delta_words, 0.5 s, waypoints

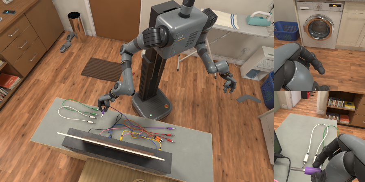R -180 915 411, -8 87 -48, -92 12 38, 1, tips 17 34 123, 24 58 125, 6 45 64, -14 42 57. L 727 909 579, -1 83 -56, -97 -14 -19, 12, tips 17 -27 123, 25 -66 125, 6 -44 75, -13 -40 67. Base. Camera 1076, 4 85 52, 100 -5 0

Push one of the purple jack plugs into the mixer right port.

R left 98 down 29 near 24 tipaway 1 cw 6 close 1t503515495i499486495m500500499r500500500 L right 0t500501500i500500500m500500499r500500500
